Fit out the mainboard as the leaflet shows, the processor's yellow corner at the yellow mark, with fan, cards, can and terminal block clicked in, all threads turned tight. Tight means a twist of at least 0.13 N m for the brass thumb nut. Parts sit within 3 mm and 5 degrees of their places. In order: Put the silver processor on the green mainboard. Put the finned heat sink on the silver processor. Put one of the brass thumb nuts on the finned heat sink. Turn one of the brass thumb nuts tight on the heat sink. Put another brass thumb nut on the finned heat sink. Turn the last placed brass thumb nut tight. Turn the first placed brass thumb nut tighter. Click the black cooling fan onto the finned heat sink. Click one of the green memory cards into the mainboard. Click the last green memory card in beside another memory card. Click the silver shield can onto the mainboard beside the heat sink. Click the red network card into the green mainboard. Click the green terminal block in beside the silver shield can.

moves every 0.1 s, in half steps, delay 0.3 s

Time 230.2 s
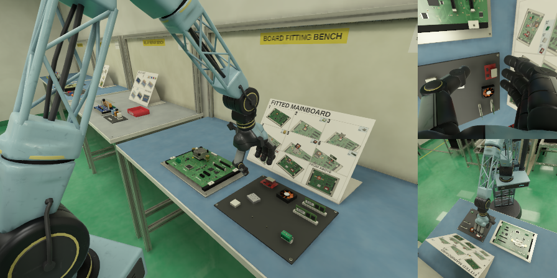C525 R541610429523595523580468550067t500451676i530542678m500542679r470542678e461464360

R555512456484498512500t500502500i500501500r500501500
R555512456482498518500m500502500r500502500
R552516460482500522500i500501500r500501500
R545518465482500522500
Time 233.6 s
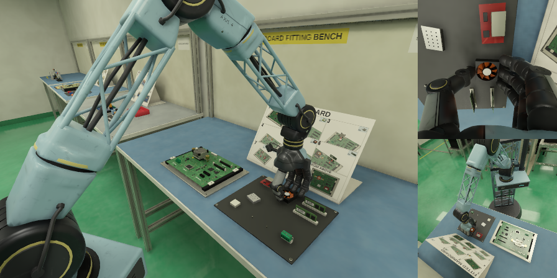C525 R564627410500600500583500555048t500462676i530531678m500534678r470531678e487481369

Rt500517496i500493498m500492498r500493498
hold
Rm500491498
R500496500
R500492500
R500486500
R500480500
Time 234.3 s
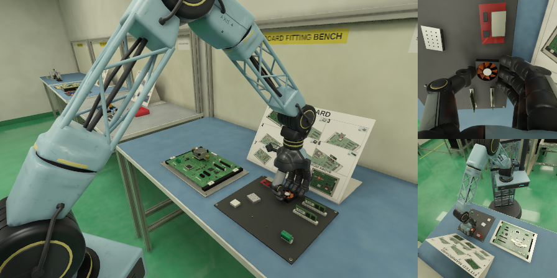C525 R564627410500600500583500555045t500465676i530532678m500533678r470531678e487481369

R500476500
R500474500
R500484500
hold
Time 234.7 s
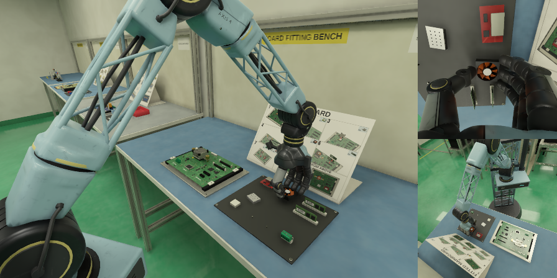C525 R564623410500600500583500555045t500465676i530532678m500533678r470531678e485479368

R498500501
hold
R499498498
hold
hold
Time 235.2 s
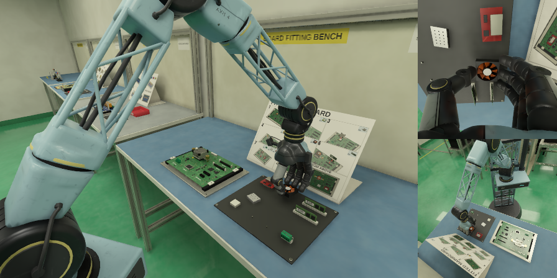C525 R564621410500600500583500555045t500465676i530532678m500533678r470531678e484478368

hold
hold
R490486507505500496500
R477474517508500489500
R453466536517498479500
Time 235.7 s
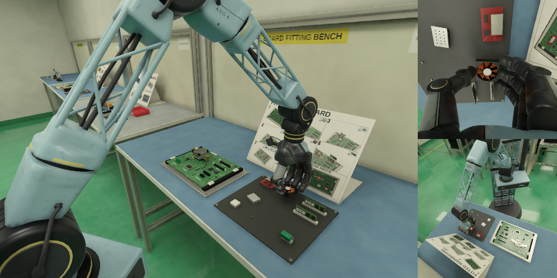C525 R564621410500600500583500555045t500465676i530532678m500533678r470531678e484478367

R434468551522498472500
R416468566526498470500
R406470578524498475500
R404476583518496487500
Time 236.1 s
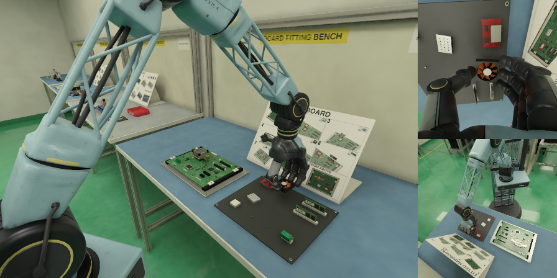C525 R558616415510599508582487555045t500465676i530532678m500533678r470531678e473470363

R405480585511496499500
R406480587506496504500
R404482587505496506500
R404484587505496506500
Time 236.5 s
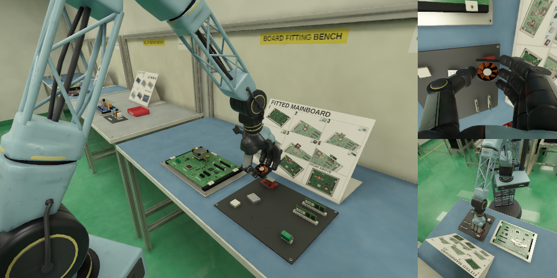C525 R539610432524594523578467554045t500465676i530532678m500533678r470531678e459464362

R408486586505496506500
R406490587503496505500
R404492587501496506500
R405496589491496513500
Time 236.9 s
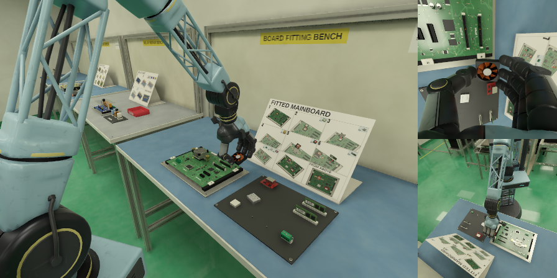C525 R520607449520594527578469554045t500465676i530532678m500533678r470531678e450463366

R409500588478496519500
R418506583466496521500
R429512574459498522500
R452520552467498515500
